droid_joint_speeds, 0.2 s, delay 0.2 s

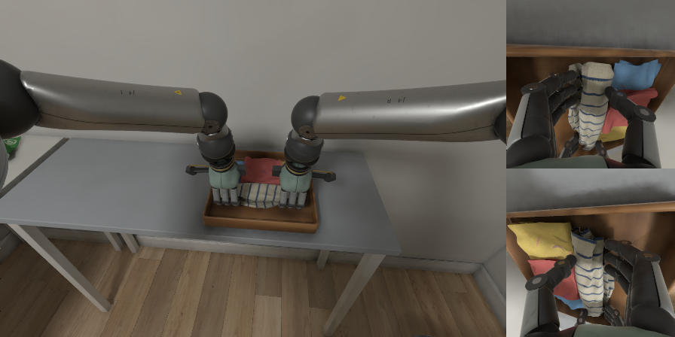R joints 108 15 -117 89 -61 1 -16, 634 -54 39, 31 3 -95, -95 -1 -31, 43, tips 0 -31 145, 23 29 146, 0 29 147, -23 29 147. L joints 108 24 -117 95 -62 -1 -20, 631 116 38, 31 -3 -95, 95 0 31, 42, tips 0 31 145, 23 -29 147, 0 -29 146, -23 -29 146. Torso joints 618. Base. Camera 140 7 553, 75 7 -66, 9 -100 0

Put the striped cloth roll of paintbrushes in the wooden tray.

[0.02, 0.06, 0.00, 0.23, 0.03, -0.24, 0.13, 0.66, 0.000, 0.000, 0.000, 0.000, 0.000, 0.000, 0.000, 0.000, 0.000, 0.000, 0.000, 0.000, 0.02, 0.07, 0.00, 0.19, 0.03, -0.19, 0.10, 0.66, 0.000, 0.000, 0.000, 0.000, 0.000, 0.000, 0.000, 0.000, 0.000, 0.000, 0.000, 0.000, 0.000, 0.000, 0.000, 0.00]
